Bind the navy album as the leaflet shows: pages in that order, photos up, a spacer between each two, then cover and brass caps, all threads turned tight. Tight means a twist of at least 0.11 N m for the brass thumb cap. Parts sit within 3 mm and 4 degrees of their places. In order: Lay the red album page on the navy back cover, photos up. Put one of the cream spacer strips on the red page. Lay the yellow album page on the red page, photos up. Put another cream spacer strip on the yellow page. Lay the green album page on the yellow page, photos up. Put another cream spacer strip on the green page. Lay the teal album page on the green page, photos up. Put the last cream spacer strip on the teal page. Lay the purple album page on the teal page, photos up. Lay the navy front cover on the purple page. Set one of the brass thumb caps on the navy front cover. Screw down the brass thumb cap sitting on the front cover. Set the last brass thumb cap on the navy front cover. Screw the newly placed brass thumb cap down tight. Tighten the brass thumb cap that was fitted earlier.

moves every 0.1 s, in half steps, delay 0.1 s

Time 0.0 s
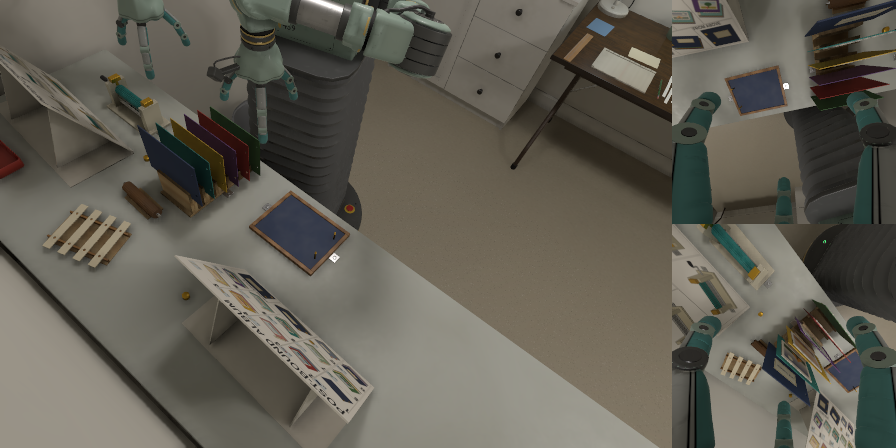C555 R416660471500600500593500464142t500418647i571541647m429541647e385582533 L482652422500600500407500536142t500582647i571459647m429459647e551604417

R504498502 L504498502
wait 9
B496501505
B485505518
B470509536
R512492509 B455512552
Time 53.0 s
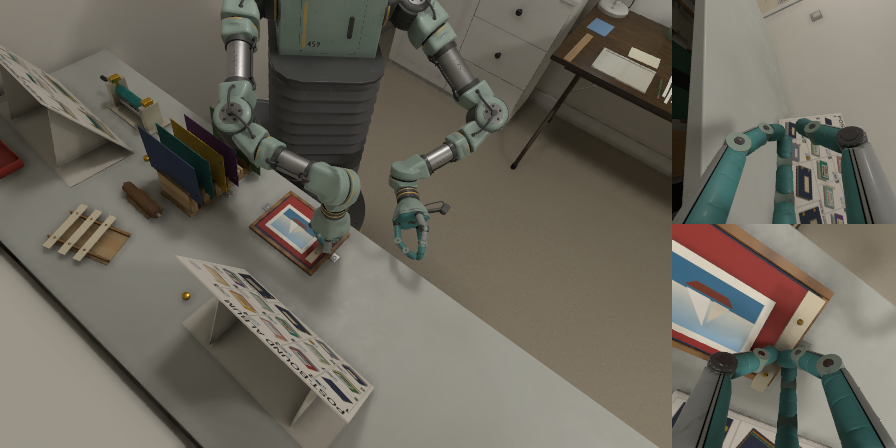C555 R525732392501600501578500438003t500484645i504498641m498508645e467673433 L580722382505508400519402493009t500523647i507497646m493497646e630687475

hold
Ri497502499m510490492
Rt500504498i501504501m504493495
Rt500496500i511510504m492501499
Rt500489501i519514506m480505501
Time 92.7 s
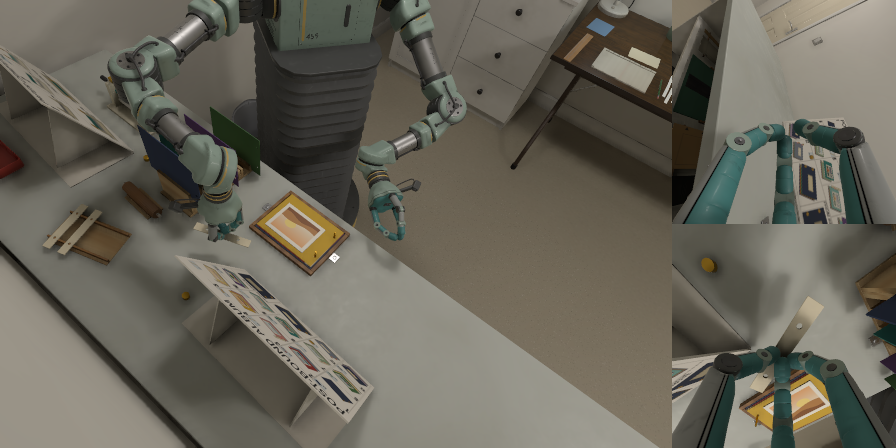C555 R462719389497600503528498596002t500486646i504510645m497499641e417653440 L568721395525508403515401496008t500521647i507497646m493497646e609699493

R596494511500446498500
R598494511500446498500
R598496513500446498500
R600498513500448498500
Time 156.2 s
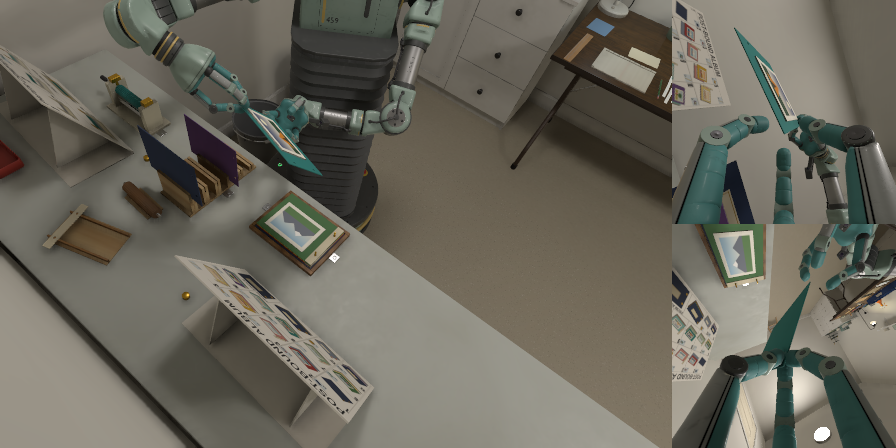C555 R472654425581557485558429541000t500492646i505504644m495504645e412650497 L493682447484443419557428539040t500528646i524486647m476486646e572710491

R506496504500500498500
hold
hold
L500494500500500502500t500497500i496502500m503502500
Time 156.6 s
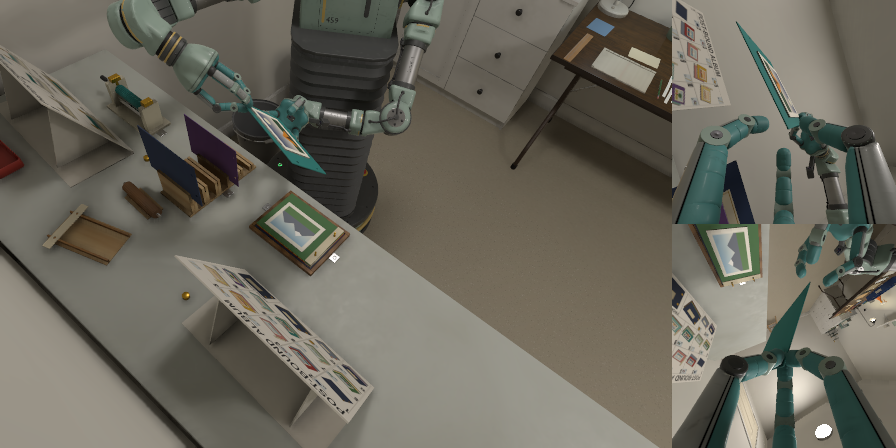C555 R474653426582556485557428539000t500492646i505504644m495504645e412651497 L493682447484443419557428539040t500528646i524486647m476486646e572710491

R502498502 L496490498502498502500t500496500i495502500
L490484496504496506500t500496500i495503499m504502500
L484480491506494506500t500496500i495503499m504502500
L483474485506494506500t500496500i496503500m504502500
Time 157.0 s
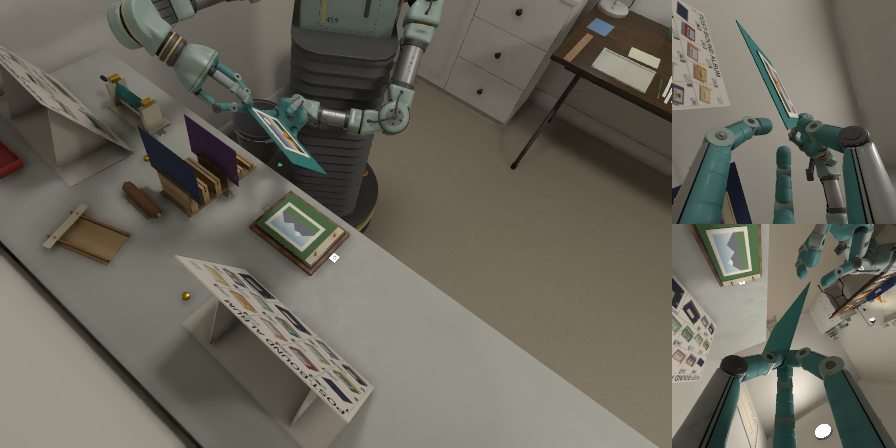C555 R474653426582556485557428540000t500492646i505504644m495504645e412651497 L492681446486444419558428539031t500524646i520489646m479488646e571710491

L485472477504494506500t500496500i496502500m504503500
L489472473t500496500i496502500m504503500
L493474472t500496500i496502500m504503500
L497478476t500496500i496502500m504502500
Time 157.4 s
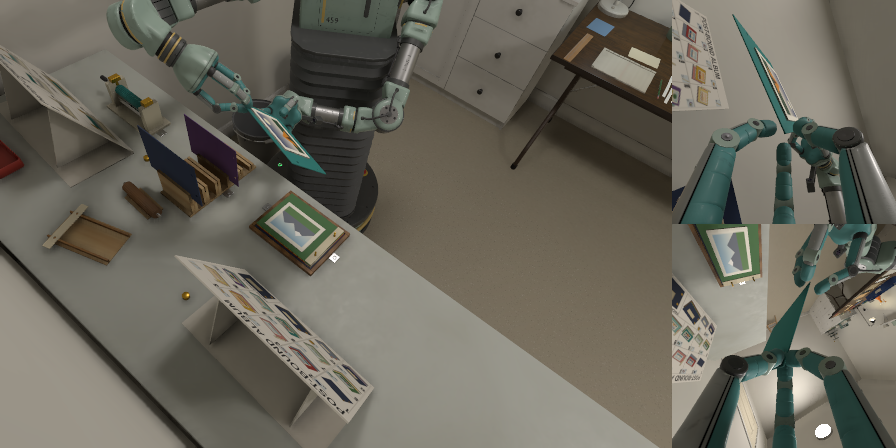C555 R474653425582556485557428540000t500492646i505504644m495504645e412651497 L489677442490445417559429539021t500519646i515491646m484491646e566708491

L501482482t500496500i496502500m504502500
Lt500496500i496502500m504502500
L502492498t500496500i496502500m504502500
Lt500496500i496503500m504503500
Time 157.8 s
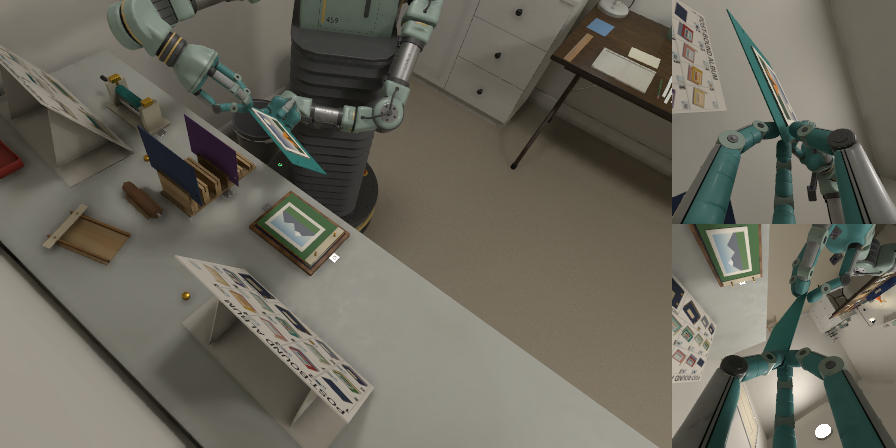C555 R474653425582556485557428540000t500492646i505504644m495504645e412651497 L489675439490445417559429539011t500515646i511494647m488493647e565706489

Lt500496500i496503500m504503500
Lt500496500i496503500m504503500
Lt500499500i497502500m505503500
Lt500501500i500500499m505503500
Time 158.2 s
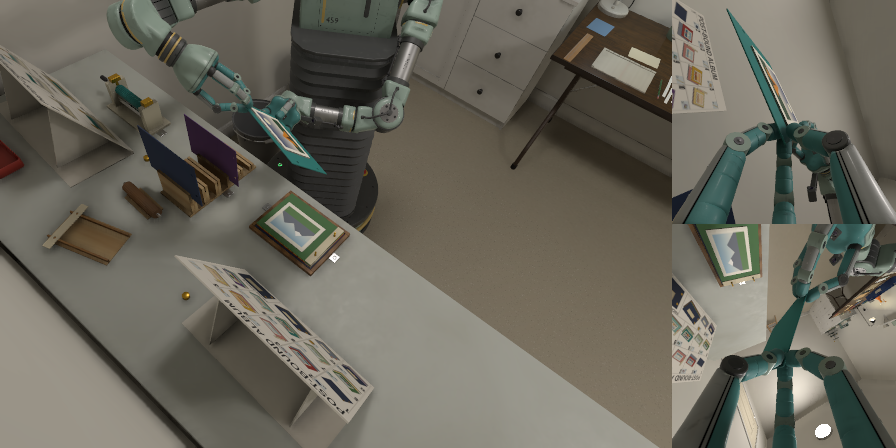C555 R474653425582556485557428540000t500492646i505504644m495504645e412651497 L489675439490445417559429539004t500511647i508496647m492495647e565706489

Lt500490494i487508491m513507491
Lt500479487i475514480m523513480
Lt500473482i468518471m530518470
Lm529517472
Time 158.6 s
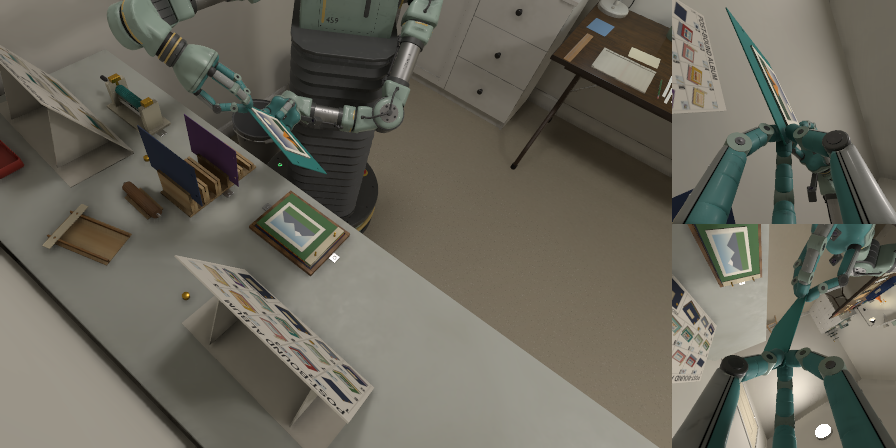C555 R474653426582556485557428540000t500492646i505504644m495504645e412651497 L489675439490445417559429539000t500509645i505497645m495497646e565706489

Lt500476484
hold
hold
hold
L504498504
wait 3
Rt500513493i485491490m516490489
Rt500501500i499500500m501500500
Rt500499500i501501500m499501500
Rt500498499i502501499m498501499
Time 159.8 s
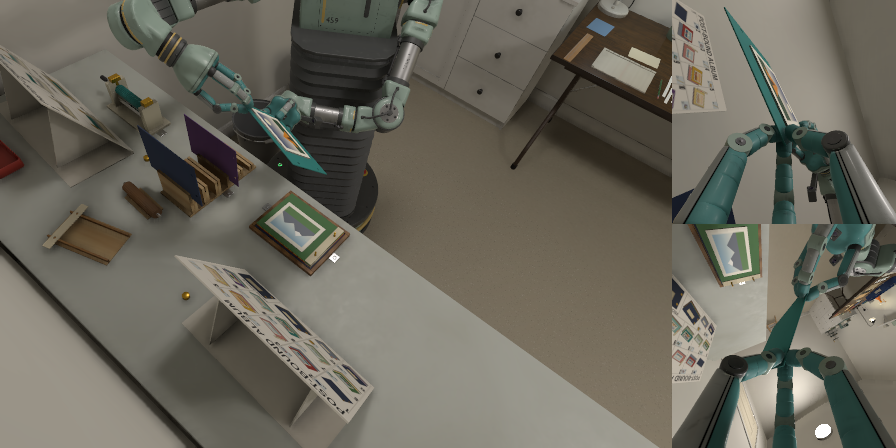C555 R474653425582556485557428540001t500491647i506505645m494505647e412651497 L489675439490445417559429539000t500509645i505497645m495497646e565706489

Rt500497499i503501499m497501499
Rt500492499i507503500m492504499
Rt500482500i516508502m484508501
Rt500486501i514507502
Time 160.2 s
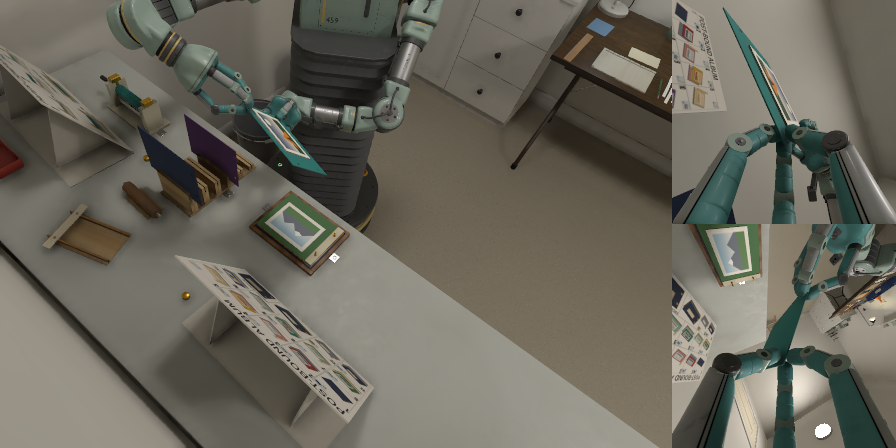C555 R474653425582556485557428540012t500485646i511507644m489508645e412651497 L489675439490445417559429539000t500509645i505497645m495497646e565706489

hold
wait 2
Rm499500500
hold
hold
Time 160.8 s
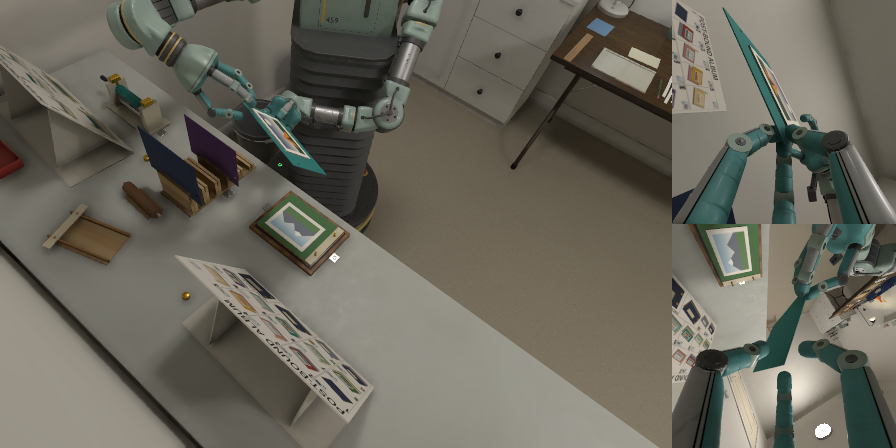C555 R474653425582556485557428540038t500473647i523514646m477514647e412651497 L489675439490445417559429539000t500509645i505497645m495497646e565706489

R498492504
R486484507
R467476510502502502500
R447472516504504506500
R429478519505508512500 L504500500502500498500
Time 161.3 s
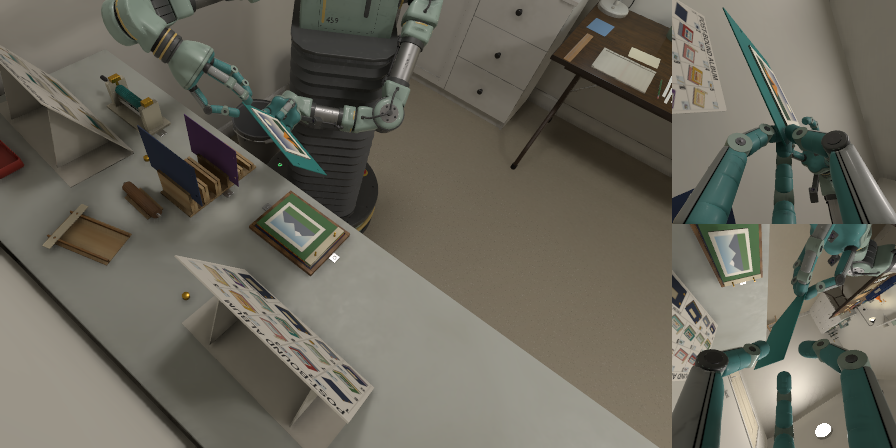C555 R471651426581556485557428539038t500473647i523514646m477514647e411650497 L489675439490445417559429539000t500509645i505497645m495497646e565706489

R417488522511512519500 L510510496506500496500
R407504524515518525500 L518524491512500491500
R405518524519522529500 L527542483521498485500e534502492
R401530521520526533500 L531558475527498479500
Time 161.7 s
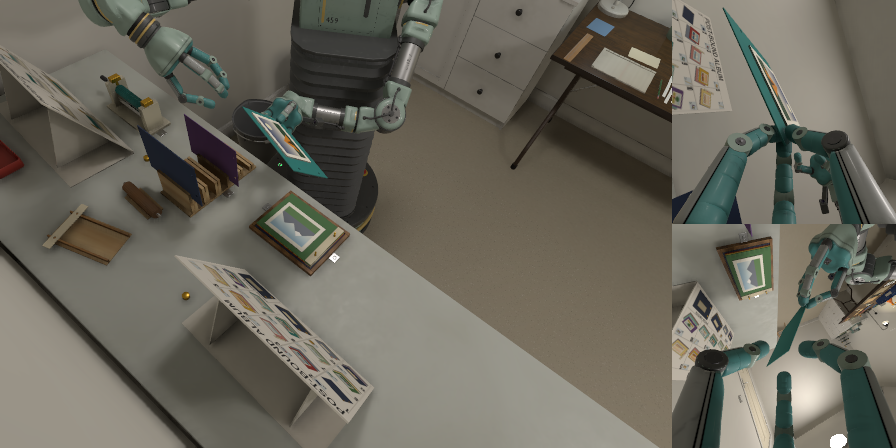C555 R458651429575564483566432531038t500473647i523514646m477514647e408644501 L490678438488449415557426537000t500509645i505497645m495497646e567706489

R399536519522528533500 L533568474533496474500
R397540517522528535500 L531576471535496470500
R393542515522528535500 L527578475538494468500
R391544513522528535500 L523580481538492466500e524504499
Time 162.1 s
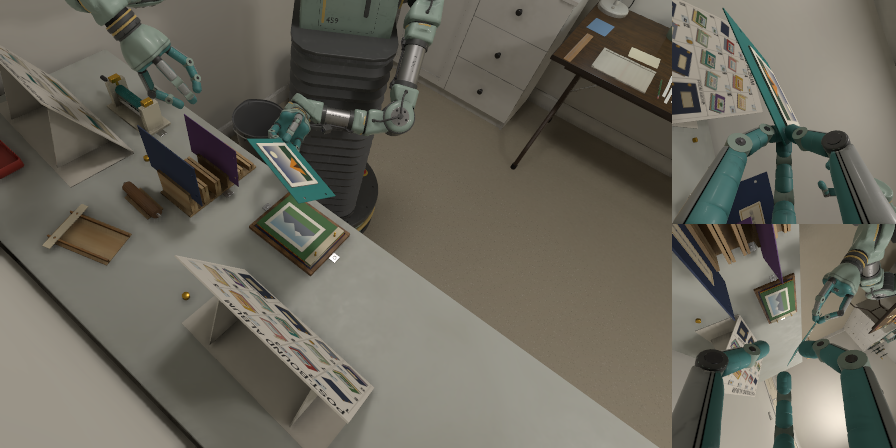C555 R441657431559578481580442513038t500473647i523514646m477514647e405640506 L495689433484466407545414524000t500509645i505497645m495497646e573707488

R387546511522530533500 L519582487536492466500e514504503
R387550511522530533500 L516584495536490466500e504508506
R387554511522530533500 L514588501536488466500e497512512
R389558511522530535500 L514590507534488468500e491518518
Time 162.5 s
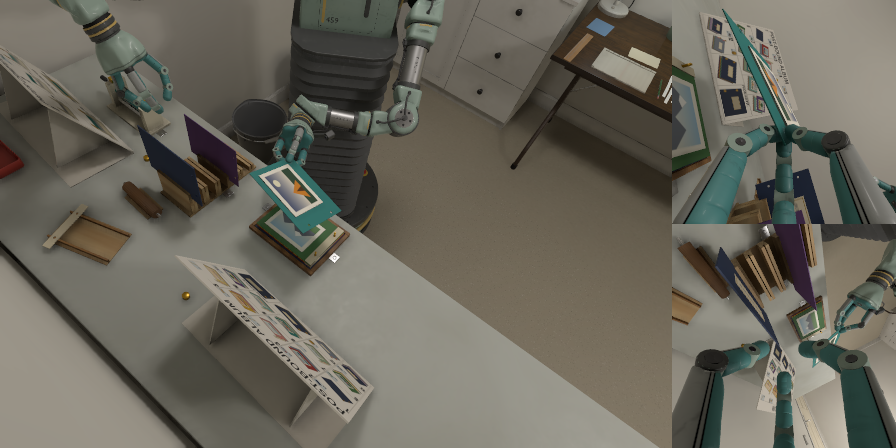C555 R423665432542589484590456494038t500473647i523514646m477514647e403637508 L497703431485487402528404508000t500509645i505497645m495497646e577708489

R389562509522530535500 L513590513529488471500e487520519
R393566511520528535500 L511582515523490477500e487520521
R397570513520528535500 L509574512517492483500e489518520
R407574516520528535500 L508556508e491512516
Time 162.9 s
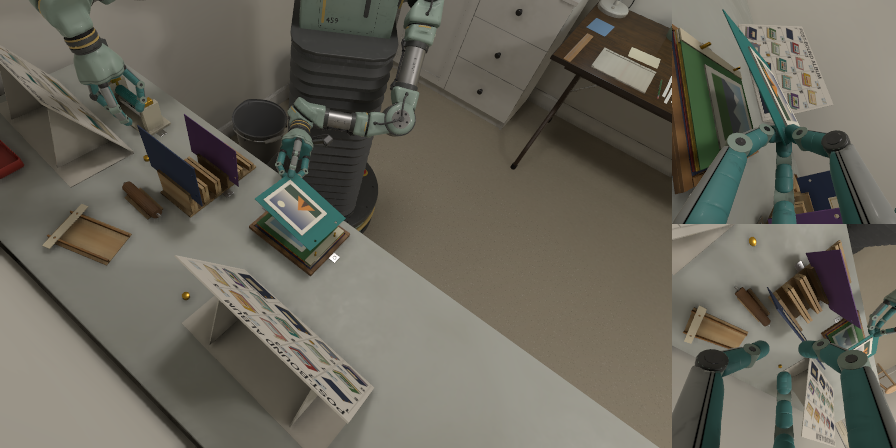C555 R405675434523597490594475475038t500473647i523514646m477514647e404636507 L499717432490505401513401494000t500509645i505497645m495497646e576712492

R417574516518526535500 L504540506
R435566515517522531500 L504524504
R453554514513516525500
R471536513507510516500
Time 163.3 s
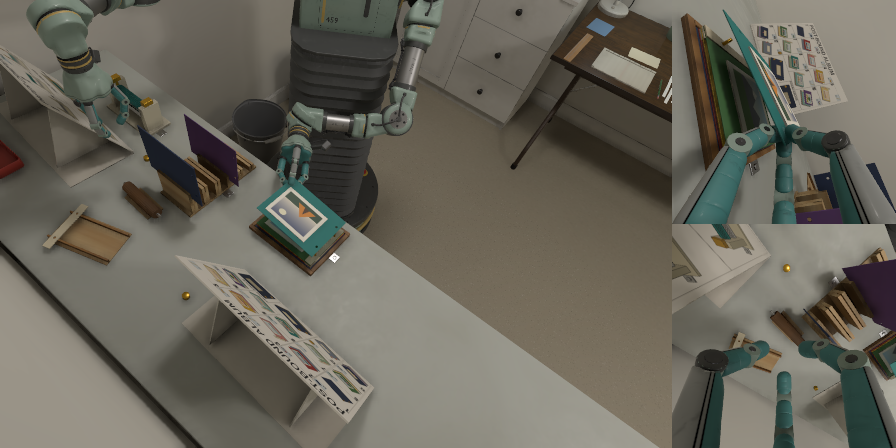C555 R392687436505600497592494461038t500473647i523514646m477514647e405638506 L499724433492508401510401491000t500509645i505497645m495497646e575714494

R486518509
R494506506 L502498502
hold
hold
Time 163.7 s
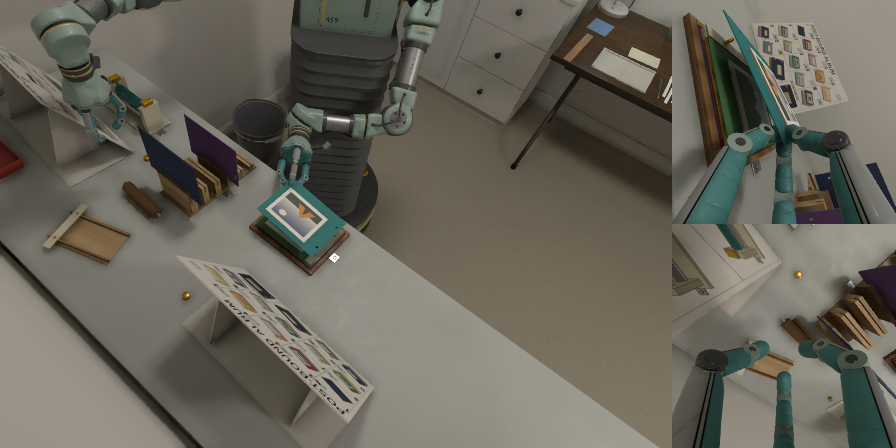C555 R389691437500600500591500458038t500473647i523514646m477514647e405640506 L500724433492508401510401491000t500509645i505497645m495497646e575714494

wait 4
L502494502
hold
hold
hold
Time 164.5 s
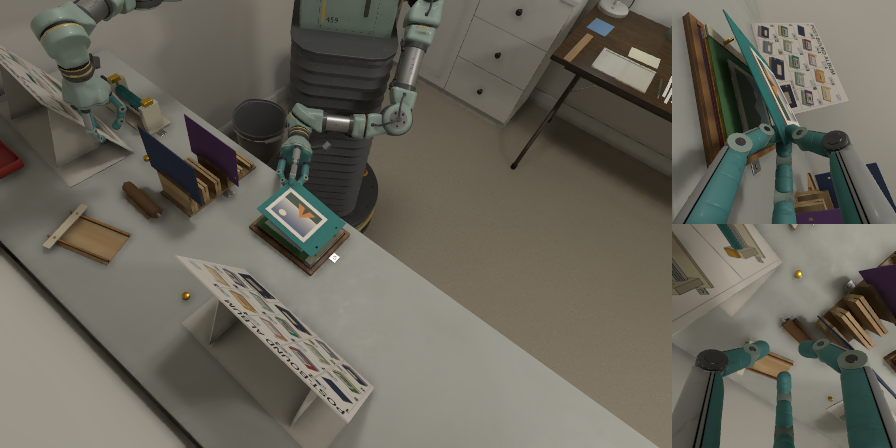C555 R389691436500600500591500458038t500473647i523514646m477514647e405640506 L499724433492508401510401491000t500509645i505497645m495497646e575714494

hold
L502498502
L502500500
L502504500500500502500
L500508500500500504500
L500510500
L500512500
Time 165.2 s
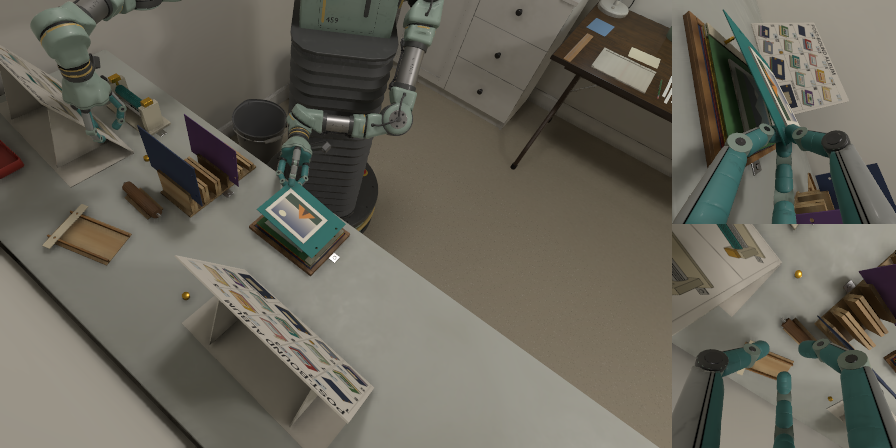C555 R389691436500600500591500458038t500473647i523514646m477514647e405640506 L499725432492508401511401491000t500509645i505497645m495497646e575714494

L502512500
L502514502
L502514502
L502516502
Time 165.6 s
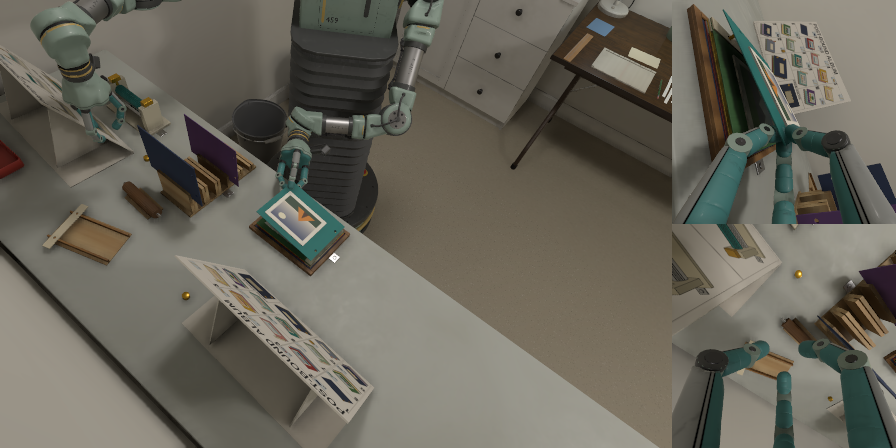C555 R389691436500600500591500458038t500473647i523514646m477514647e405640506 L499727432492508401512401491000t500509645i505497645m495497646e574714495

L502512502
L502508502
hold
L502500502
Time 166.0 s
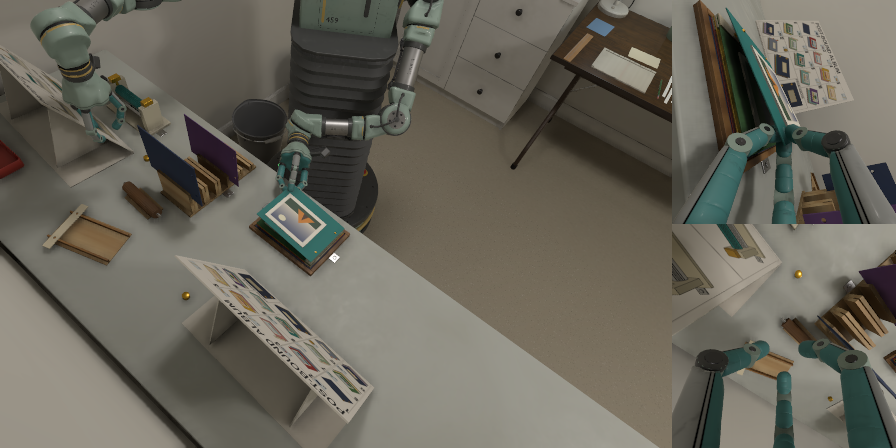C555 R389691436500600500591500458038t500473647i523514646m477514647e405640506 L499730432492508401512401491000t500509645i505497645m495497646e574715496

hold
hold
Lt500506498i501500500m499500500
Lt500509498
Lt500509498
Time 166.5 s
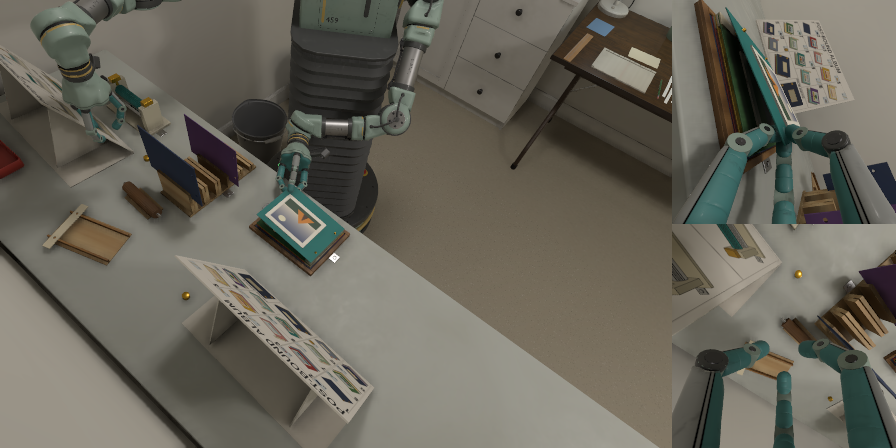C555 R389691436500600500591500458038t500473647i523514646m477514647e405640506 L499730432492508401512401491000t500510645i505497645m495497646e574715496

Lt500509497i499500500m501500499
Lt500509501
Lt500506503
Lt500502504
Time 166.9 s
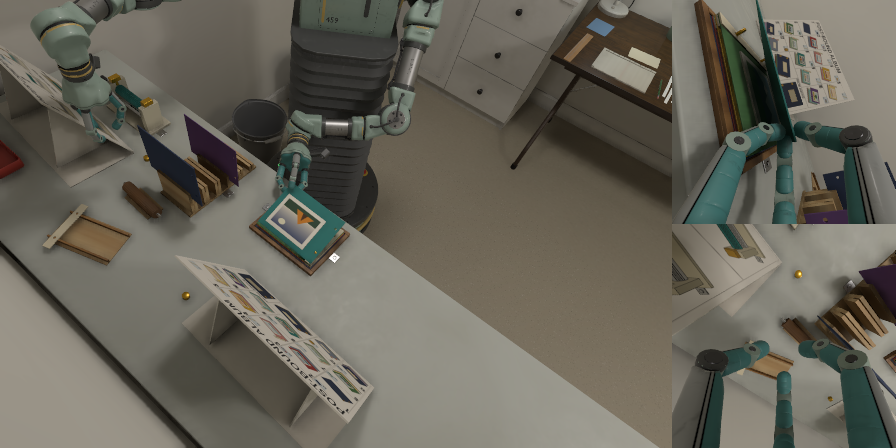C555 R389691436500600500591500458038t500473647i523514646m477514647e405640506 L499730432492508401512401491009t500522642i507497646m493497646e574715496

hold
hold
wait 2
L500498504t500501500
L498498506
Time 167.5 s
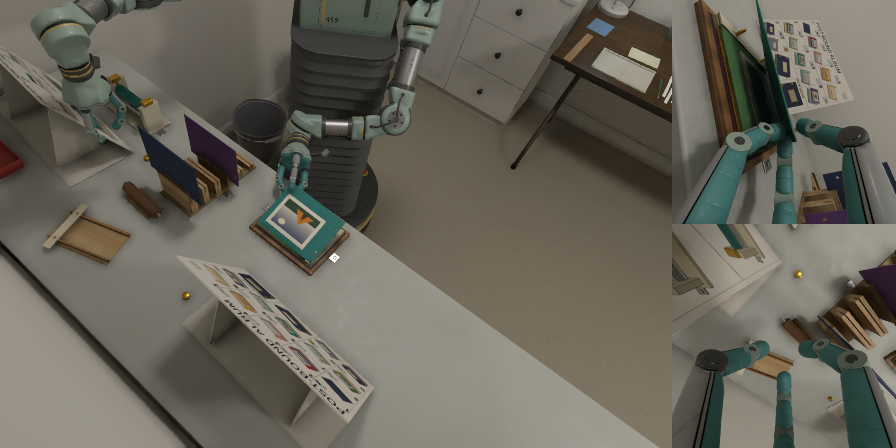C555 R389691436500600500591500458038t500473647i523514646m477514647e405640506 L499730432492508401512401491010t500524646i507497646m493497646e574715496

L494498510
L489498514
L483498517
L481498521e476500505
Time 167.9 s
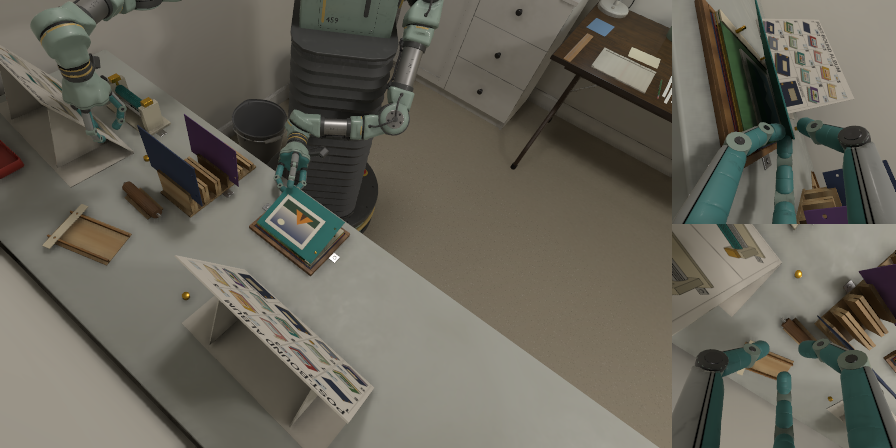C555 R389691436500600500591500458038t500473647i523514646m477514647e405640506 L498731433492508401512401491011t500525646i507497646m493497646e573716497

L483496527e478502507
L486496533e484504509
L492488544500500502500e491510514
L500478550e499512514
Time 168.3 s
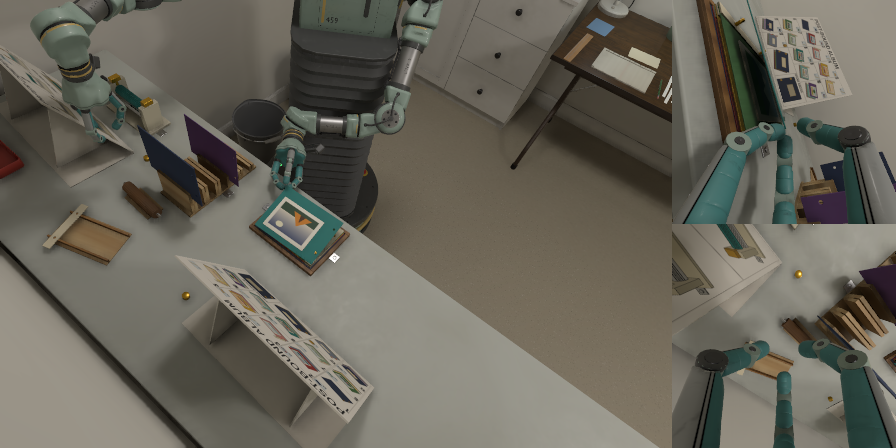C555 R388691436500600500591500458038t500473647i523514646m477514647e405640506 L495731437492508401512401491011t500525646i507497646m493497646e570716498

L518462539498500500500
L539454518498498498500
L563456479496496496500
L585464446494496496500e570478461
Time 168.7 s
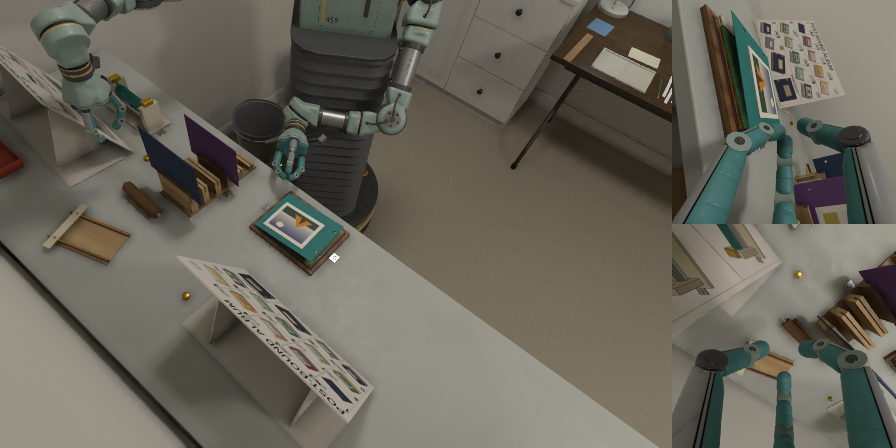C555 R388691437500600499591500458038t500473647i523514646m477514647e405640505 L498726442492508401512401492011t500525646i507497646m493497646e572718499

L602472425494496496500e584466452
L612476417494496496500e594462452
L618480420494496494500e600460461
L624484426e604462469
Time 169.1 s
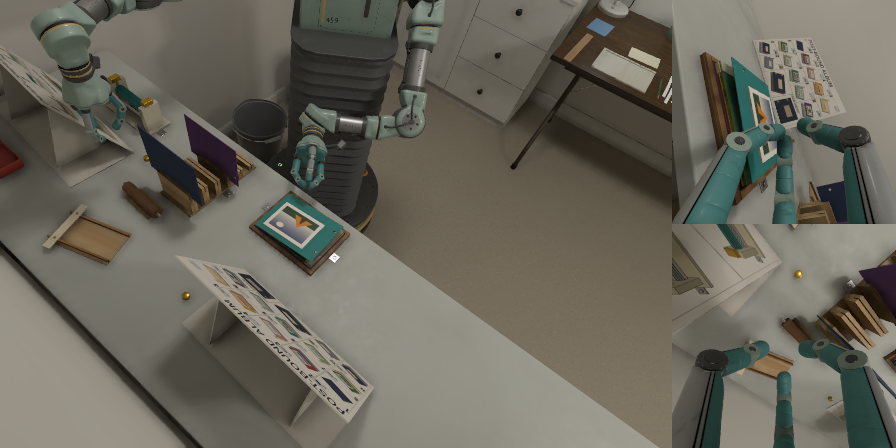C555 R389691436500600500591500458038t500473647i523514646m477514647e405640505 L513722431494505400509401494011t500525646i507497646m493497646e584714494

L629488432496496496500e609460475
L633490440e613460483
L637492446498498498500e615460491
L638492455e616458500
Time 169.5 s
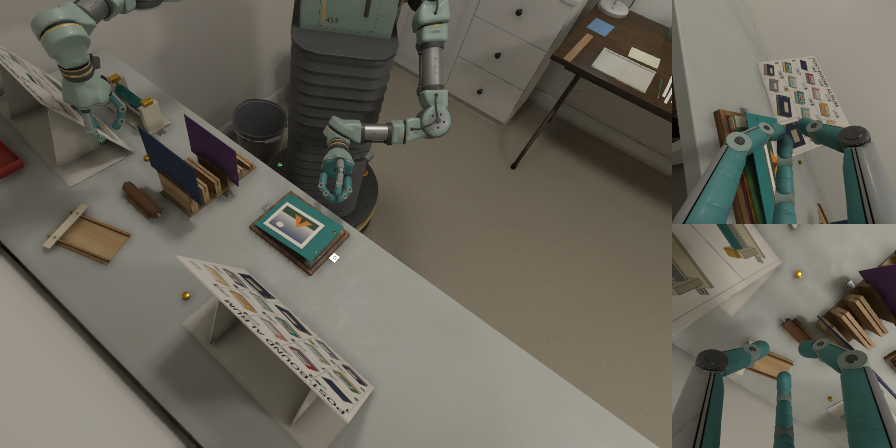C555 R389691437500600500591500458038t500473647i523514646m477514647e405640506 L532720420496503400507400496011t500525646i507497646m493497646e601709490

L642494461e618454508
L642494465500502502500e617450516
L644492467502502504500e617446522
L642490467504504504500e615442525
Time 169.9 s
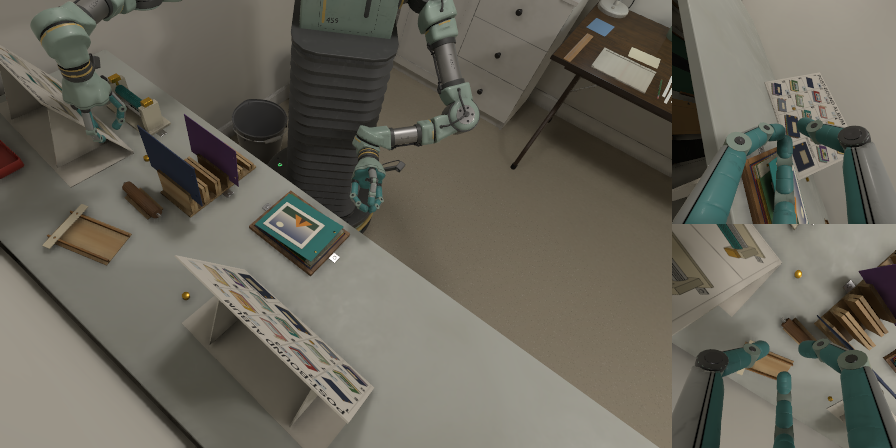C555 R389691436500600500591500458038t500473647i523514646m477514647e405640506 L553720414495503400507400497011t500525646i507497646m493497646e620702490

L640486463506506506500e609438527
L634484460508506508500e599436529
L612484463508506508500e577444524
L586486470506504506500
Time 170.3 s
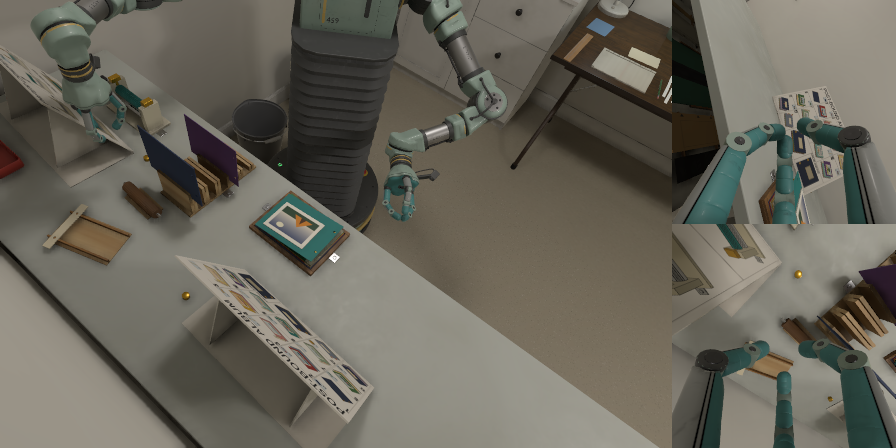C555 R389691437500600500591500458038t500473647i523514646m477514647e405640506 L574718408492506400510401494011t500525646i507497646m493497646e637693495

L553490482
L528494491502502502500
hold
hold
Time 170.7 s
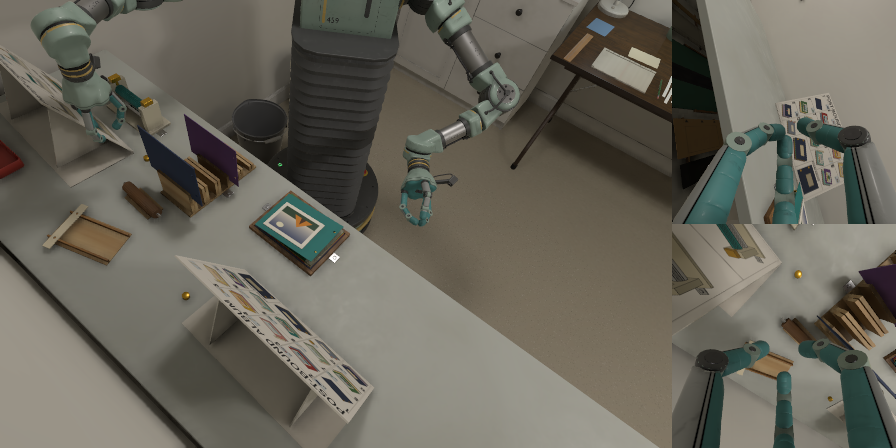C555 R389691437500600500591500458038t500473647i523514646m477514647e405640506 L583717405491508401512401491011t500525646i507497646m493497646e644687497

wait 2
R514488501t500505500i497498501m505497500
R526476497500496500500
R551460490498492498500t500505500i496498500
R575448486498490496500t500505500i495497500m505497500
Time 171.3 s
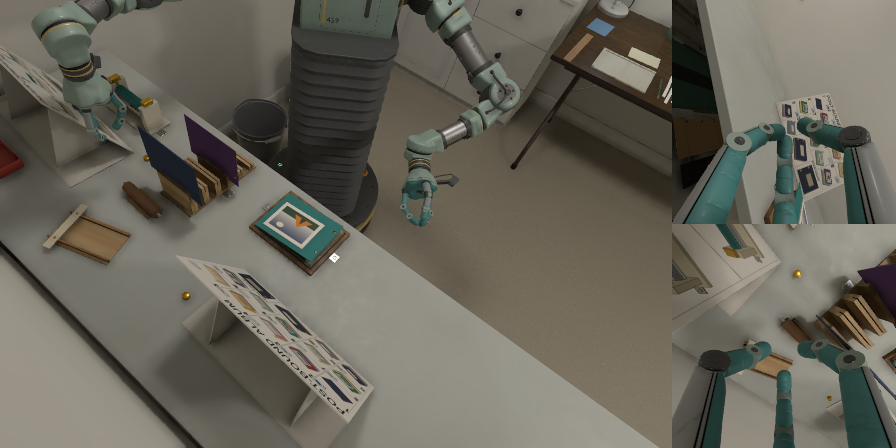C555 R390690436500600499591500458033t500476647i522513647m479512647e405640505 L583717404490508401512401491011t500525646i507497646m493497646e645687498

R599444481496486496500t500505500i495497500m505497500
R617444478496484496500t500505500i495497500m505497500
R629454478494482496500t500505500i495497500m505497500
R637464478494482494500t500505500i495497500m505497500
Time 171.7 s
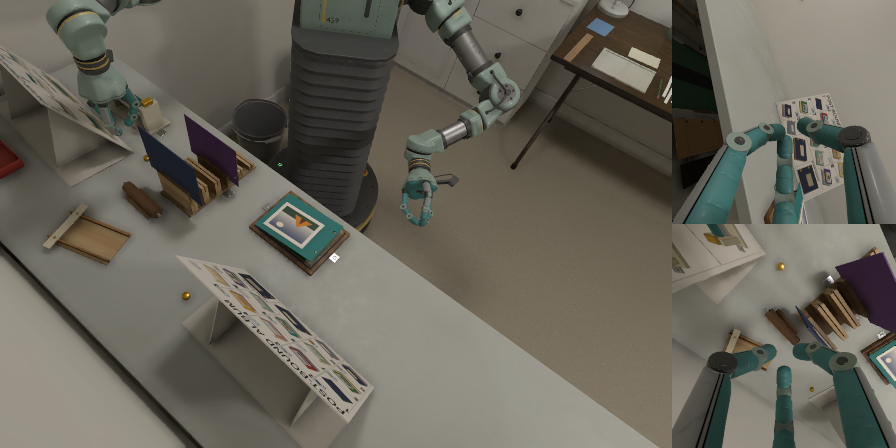C555 R402683433502600498593498464021t500482647i517510647m485509647e407636504 L583717404490508401512401491011t500525646i507497646m493497646e645687498

R641480481494480494500t500505500i495497500m505497500
R643494483494480496500t500505500i495497500m505497500
R643510485494480496500t500505500i495497499m505497499
R643522487492480496500t500505500i495497499m505497499
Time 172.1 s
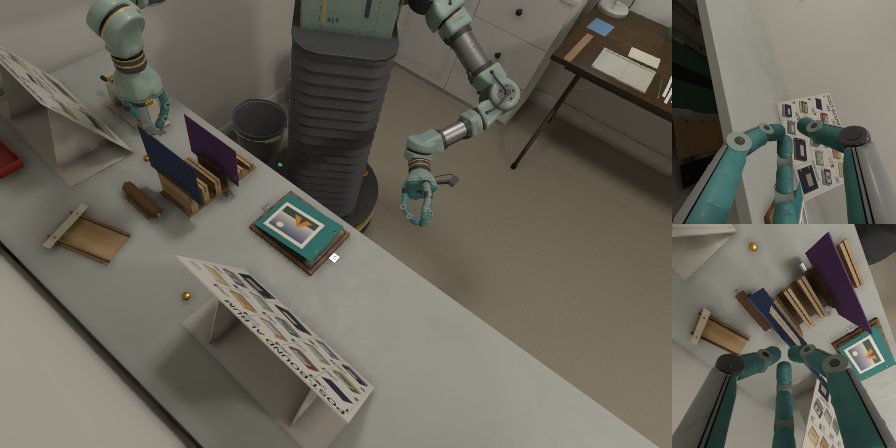C555 R423679429505600496596494474008t500488647i511506647m490506647e410636500 L583717404490508401512401491011t500525646i507497646m493497646e645687498

R641536491492480496500t500505500i495497500m505497500
R637544492492478496500t500505500i496497500m504498500
R632556494492478498500t500503498i497498498m503498498
R626566496492478498500t500506497i494496496m507496496
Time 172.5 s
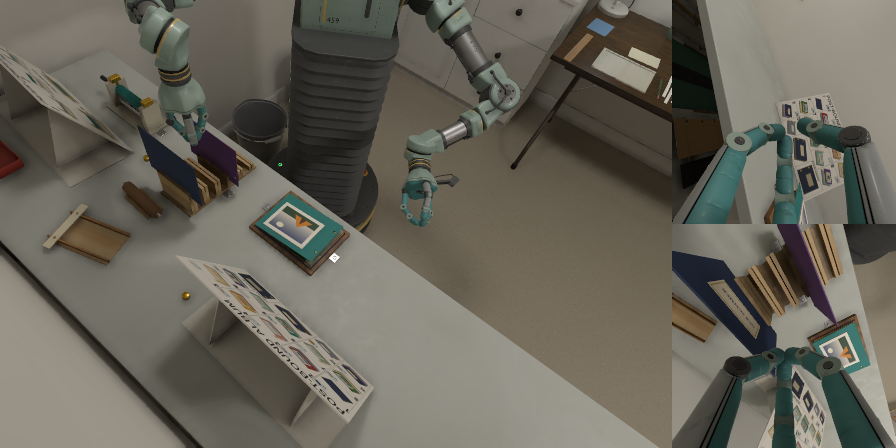C555 R445683427507599492599492485000t500492648i507504648m493504648e414640495 L583717404490508401512401491011t500525646i507497646m493497646e645687498

R620578498492478498500t500506497i493496496
R614586499490478498500
R606596503490478498500
R598602505490478500500
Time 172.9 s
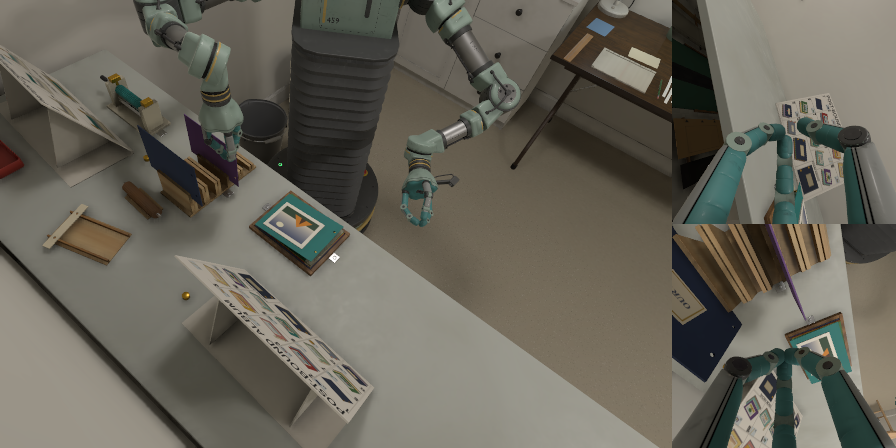C555 R464695426509599489600491497000t500493647i507504647m494504647e419648490 L583717404490508401512401491011t500525646i507497646m493497646e645687498

R588610508490478500500
R578616508490478500500
R566616509490478500500
R554610511490480500500i494496497
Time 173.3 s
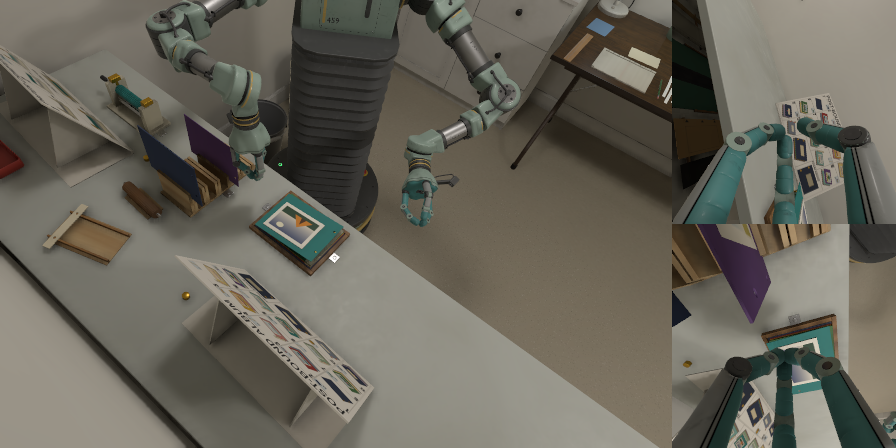C555 R477709426510598486599491508000t500493647i507504647m494504648e424659487 L583717404490508401512401491011t500525646i507497646m493497646e645687498

R540590510492484500500
R528566509494488500500
R516538505
R508518504t500505498
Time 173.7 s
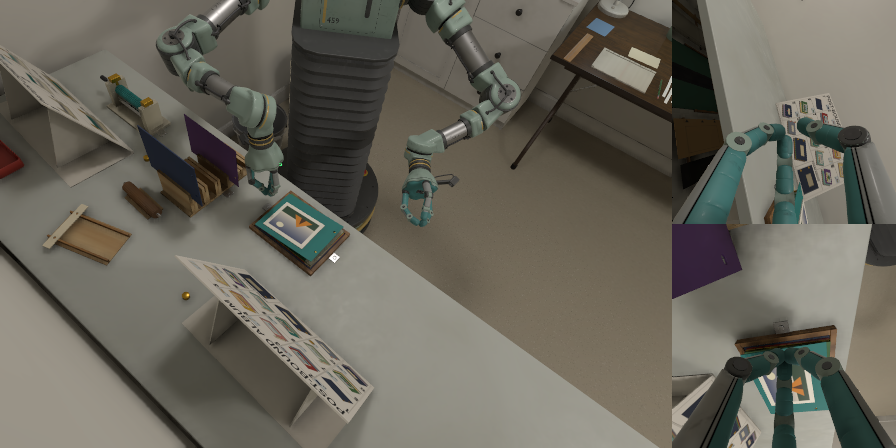C555 R486727427512598482598491519000t500493647i507504647m494504648e427669486 L583717404490508401512401491011t500525646i507497646m493497646e645687498

hold
Rm506497497
hold
hold
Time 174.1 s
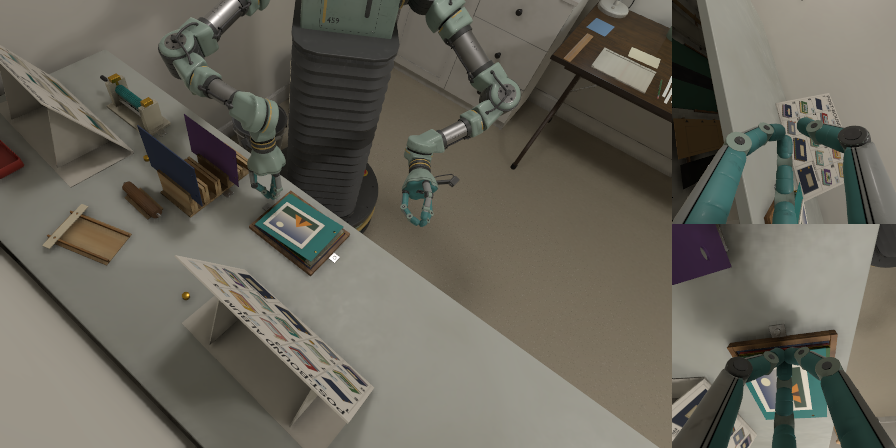C555 R487730428512598482597491521000t500493647i507504647m494504648e428671487 L583717404490508401512401491011t500525646i507497646m493497646e645687498

Rt500504497
hold
R496498502
Ri494497497
hold
hold
Ri495497497
R500496502
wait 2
R500502502
R500508502
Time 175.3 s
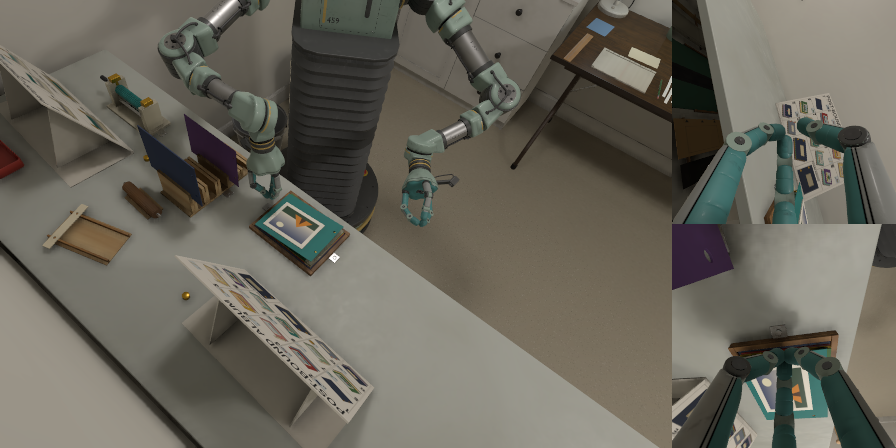C555 R486730428512598482597491521000t500493647i507504647m494504648e427671487 L583717404490508401512401491011t500525646i507497646m493497646e645687498

R502520502
R502526502m505497497
R504530504
R504526504
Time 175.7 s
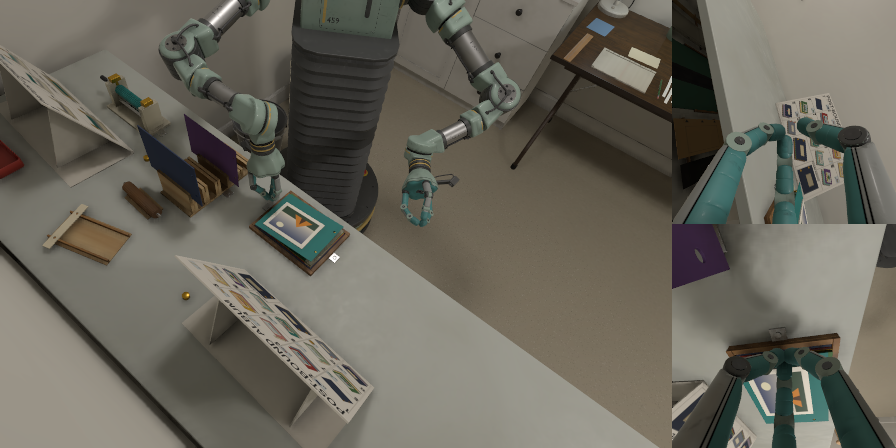C555 R486732428512598482597491521000t500493647i507504647m494504648e428672487 L583717404490508401512401491011t500525646i507497646m493497646e645687498

R506520504
R508510502i495497497
R510504504
R512500505
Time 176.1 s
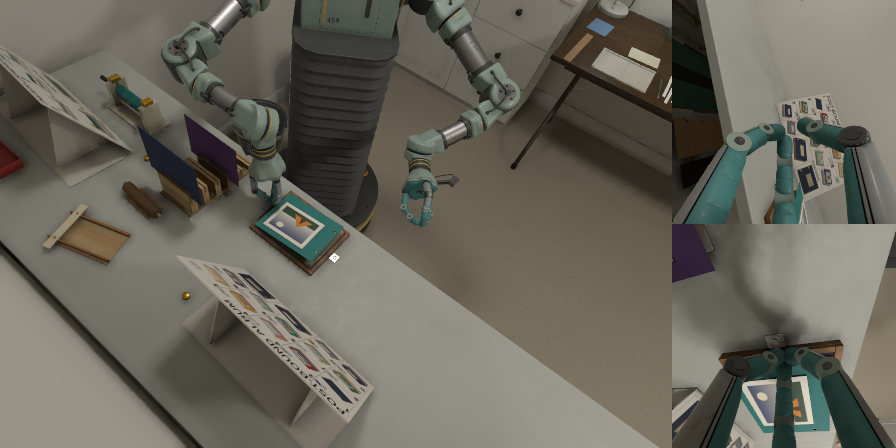C555 R487736428512598482597491521000t500493647i507504647m494504647e429675487 L583717404490508401512401491011t500525646i507497646m493497646e645687498

R512498507
R510498504
R508498504
Rt500504498
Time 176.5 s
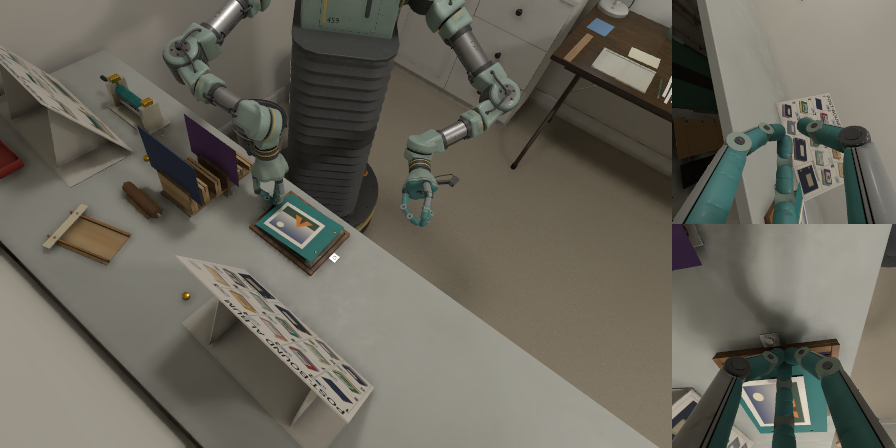C555 R489736428512598482597491521000t500493647i507504647m494504647e429675487 L583717404490508401512401491011t500525646i507497646m493497646e645687498

hold
Rm505498497
R502498502
hold
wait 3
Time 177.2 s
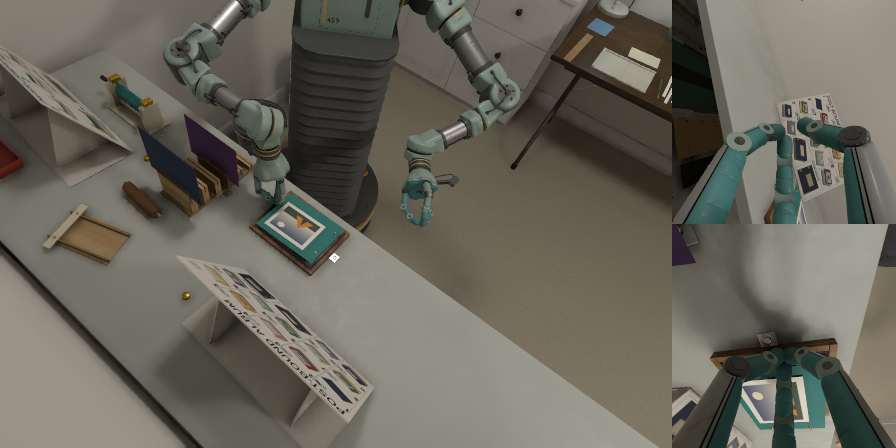C555 R490736428512598482597491521000t500492647i507504647m494504647e430675486 L583717404490508401512401491011t500525646i507497646m493497646e645687498

R502498502
Rt500504498i496497497
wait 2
R500496502
R498492504t500503498m504499498
R496482506
R496472506
R496462506
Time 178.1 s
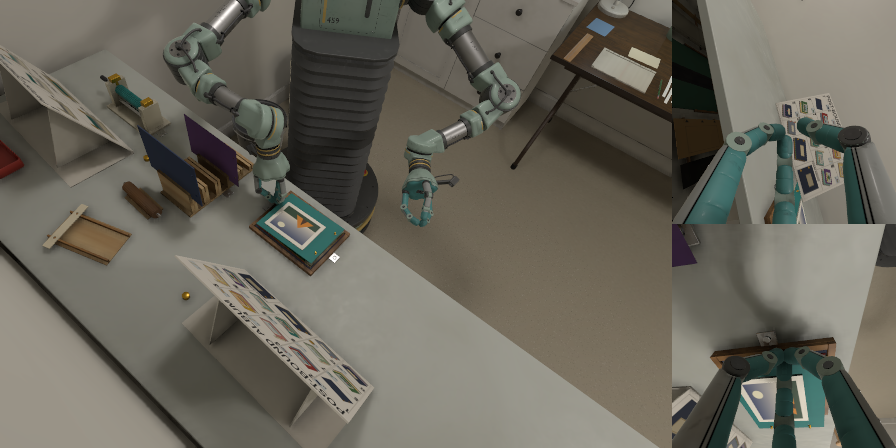C555 R489735429512598482597491521000t500492647i507503647m494504647e430675486 L583717404490508401512401491011t500525646i507497646m493497646e645687498

R498456504
R498458502
R498466502
hold
